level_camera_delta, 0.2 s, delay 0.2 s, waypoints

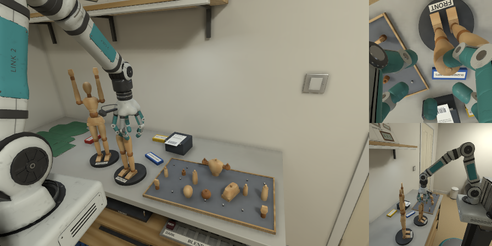R -241 366 739, 0 100 0, 17 0 98, 57, tips 0 -37 146, 35 -11 146, 21 29 146, -21 29 146, -34 -11 146. Camera 600, -2 41 91, 100 4 0

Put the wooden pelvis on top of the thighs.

R590510470500480500531t500485500i516495500m510513500r491512500l484495500
